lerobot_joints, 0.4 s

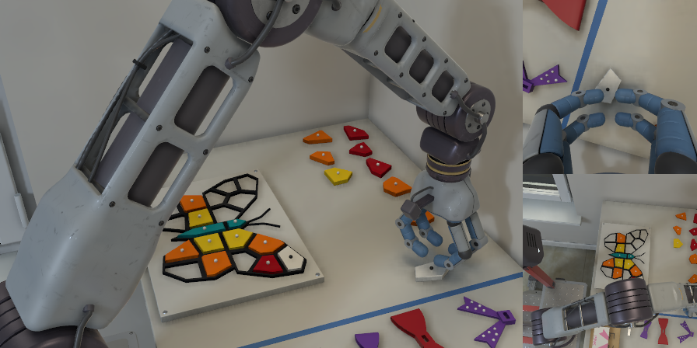R joints -16 35 97 0 47 -99, 873 160 826, 0 0 -100, -42 91 0, 13, tips 18 -15 131, 18 15 130, -18 14 130, -18 -15 130. Torso joints 298. Base. Camera 412 -519 1468, 23 82 -52, 95 -30 -5
{"j1.pos": -15.9, "j2.pos": 35.3, "j3.pos": 97.2, "j4.pos": 0.3, "j5.pos": 47.5, "j6.pos": -98.9, "grip.pos": 11, "thumb_x.pos": 18.4, "thumb_y.pos": -14.8, "thumb_z.pos": 130.8, "index_x.pos": 18.4, "index_y.pos": 14.6, "index_z.pos": 130.2, "middle_x.pos": -18.4, "middle_y.pos": 14.4, "middle_z.pos": 130.2, "ring_x.pos": -18.4, "ring_y.pos": -14.6, "ring_z.pos": 130.4, "t1.pos": 298.0, "forward.pos": 0.0, "left.pos": 0.0, "turn_left.pos": 0.0}

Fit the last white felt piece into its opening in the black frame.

{"j1.pos": -15.8, "j2.pos": 35.7, "j3.pos": 97.1, "j4.pos": 0.1, "j5.pos": 47.0, "j6.pos": -98.8, "grip.pos": 11, "thumb_x.pos": 18.4, "thumb_y.pos": -15.2, "thumb_z.pos": 130.4, "index_x.pos": 18.4, "index_y.pos": 14.7, "index_z.pos": 130.1, "middle_x.pos": -18.4, "middle_y.pos": 14.5, "middle_z.pos": 130.2, "ring_x.pos": -18.4, "ring_y.pos": -14.6, "ring_z.pos": 130.1, "t1.pos": 298.0, "forward.pos": 0.0, "left.pos": 0.0, "turn_left.pos": 0.0}
